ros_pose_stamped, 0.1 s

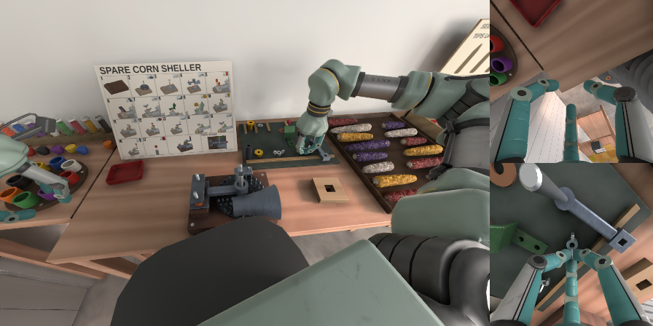R 423 -388 29, 0 0 -100, -98 18 0, 0, tips 0 -8 147, 7 5 147, -6 3 146. L 395 266 149, 1 0 -100, -27 -96 -1, 45, tips 0 30 146, 27 -15 147, -26 -16 146. Base. Head -22 47. Camera 98 -30 429, 63 -25 -73, -37 -93 0
right_pose: {position: {x: 0.4226, y: -0.3883, z: 0.0289}, orientation: {x: -0.639, y: 0.769, z: 0.002, w: 0.001}}
right_gripper: {position: 0.0000}
right_thumb: {thumb_x: 0.0000, thumb_y: -0.0081, thumb_z: 0.1466}
right_index: {index_x: 0.0065, index_y: 0.0051, index_z: 0.1471}
right_middle: {middle_x: -0.0057, middle_y: 0.0034, middle_z: 0.1457}
left_pose: {position: {x: 0.3948, y: 0.2662, z: 0.1485}, orientation: {x: -0.991, y: 0.136, z: -0.003, w: 0.003}}
left_gripper: {position: 0.0449}
left_thumb: {thumb_x: 0.0000, thumb_y: 0.0304, thumb_z: 0.1464}
left_index: {index_x: 0.0267, index_y: -0.0152, index_z: 0.1469}
left_middle: {middle_x: -0.0259, middle_y: -0.0156, middle_z: 0.1461}
base: {forward: 0.0000, left: 0.0000, turn_left: 0.000}
head: {pan: -0.384, tilt: 0.821}

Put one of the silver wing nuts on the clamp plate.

right_pose: {position: {x: 0.4231, y: -0.3874, z: 0.0395}, orientation: {x: -0.639, y: 0.769, z: 0.002, w: 0.001}}
right_thumb: {thumb_x: 0.0000, thumb_y: 0.0002, thumb_z: 0.1424}
right_index: {index_x: -0.0034, index_y: -0.0029, index_z: 0.1409}
right_middle: {middle_x: 0.0012, middle_y: -0.0006, middle_z: 0.1414}
left_pose: {position: {x: 0.3947, y: 0.2664, z: 0.1485}, orientation: {x: -0.991, y: 0.136, z: -0.003, w: 0.003}}
left_gripper: {position: 0.0450}
left_thumb: {thumb_x: 0.0000, thumb_y: 0.0307, thumb_z: 0.1464}
left_index: {index_x: 0.0268, index_y: -0.0154, index_z: 0.1469}
left_middle: {middle_x: -0.0261, middle_y: -0.0161, middle_z: 0.1462}
base: {forward: 0.0001, left: -0.0001, turn_left: 0.000}
